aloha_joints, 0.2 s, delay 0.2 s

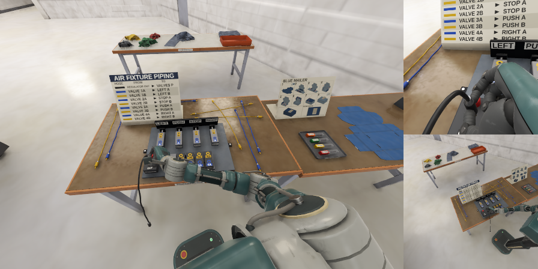R joints 21 25 -55 111 -8 -54 102, 514 77 987, 29 66 -69, 94 -32 9, 2, tips 17 35 107, 19 60 108, 6 43 68, -9 40 61, -19 36 57. Torso joints 845. Base. Head -23 50. Camera 123 -33 1562, 59 -25 -77, -39 -92 0
[0.370, 0.440, -0.962, 1.939, -0.131, -0.943, 1.783, 0.02, 0.017, 0.035, 0.107, 0.019, 0.060, 0.108, 0.006, 0.043, 0.068, -0.009, 0.040, 0.061, -0.019, 0.036, 0.057, 0.845, 0.000, 0.000, 0.000, -0.398, 0.880]

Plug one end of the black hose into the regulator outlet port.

[0.354, 0.521, -0.951, 1.935, -0.023, -0.885, 1.788, 0.00, 0.021, 0.058, 0.091, 0.023, 0.037, 0.091, 0.006, 0.043, 0.068, -0.010, 0.040, 0.062, -0.019, 0.036, 0.057, 0.845, 0.000, 0.000, 0.000, -0.397, 0.878]
